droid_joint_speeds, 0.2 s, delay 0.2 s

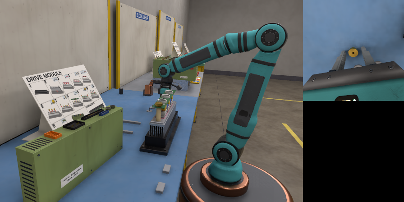R joints 23 -15 131 0 63 -18, 433 -157 18, 0 0 -100, 8 100 0, 47. Camera 297 1130 433, 16 -95 -28, -98 -18 4

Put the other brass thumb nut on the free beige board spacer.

[-0.01, 0.00, 0.00, 0.00, 0.01, 0.00, 0.93]
